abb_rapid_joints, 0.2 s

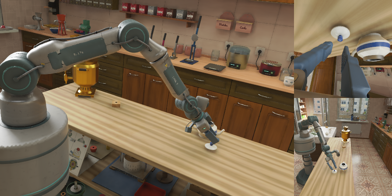R joints 51 63 79 -14 -7 27, 546 -633 66, 46 -52 -72, 85 50 18, 30. Torso joints 246. Base. Camera -547 -708 660, 86 34 -39, 40 -91 9
MoveAbsJ [51.4,63.3,79.1,-14.4,-7.0,27.2], vmax, fine, tool0;
g_MoveTo 30.3;
Set_torso [246.3];
Set_base [0.0,0.0,0.0];

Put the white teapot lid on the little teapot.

MoveAbsJ [51.5,66.1,76.8,-14.2,-7.6,26.9], vmax, fine, tool0;
